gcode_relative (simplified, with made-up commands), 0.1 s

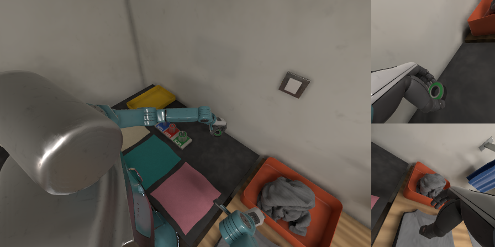R 470 -170 177, 0 0 -100, 100 0 0, 60, tips 15 9 124, 21 84 125, 4 84 125. L 615 294 91, 1 0 -100, -99 -12 -1, 44, tips 15 -16 124, 22 -75 125, 3 -74 125. Base. Camera 205 -214 903, 24 60 -76, 93 -36 1

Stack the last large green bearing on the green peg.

T1 G91 G1 X0.0 Y0.0 Z0.0 A0.0 B0.0 C0.0 S59.9
T2 G91 G1 X-6.9 Y2.9 Z13.2 A0.0 B0.0 C0.0 S29.0
